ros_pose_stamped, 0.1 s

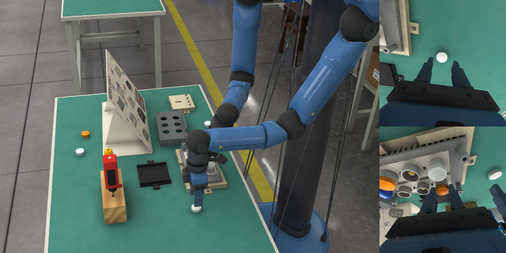R 421 -100 66, 40 -22 -89, 51 86 1, 31. L 537 20 62, 0 0 -100, 51 86 0, 46. Base. Camera 1314 828 1089, -56 -61 -56, -74 67 1
right_pose: {position: {x: 0.4209, y: -0.0997, z: 0.0660}, orientation: {x: 0.259, y: 0.937, z: -0.056, w: 0.227}}
right_gripper: {position: 0.0307}
left_pose: {position: {x: 0.5372, y: 0.0201, z: 0.0616}, orientation: {x: 0.264, y: 0.965, z: 0.001, w: 0.000}}
left_gripper: {position: 0.0457}
base: {forward: 0.0000, left: 0.0000, turn_left: 0.000}

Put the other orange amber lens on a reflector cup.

right_pose: {position: {x: 0.4209, y: -0.0997, z: 0.0656}, orientation: {x: 0.258, y: 0.937, z: -0.055, w: 0.227}}
right_gripper: {position: 0.0457}
left_pose: {position: {x: 0.5370, y: 0.0201, z: 0.0617}, orientation: {x: 0.264, y: 0.965, z: 0.001, w: 0.000}}
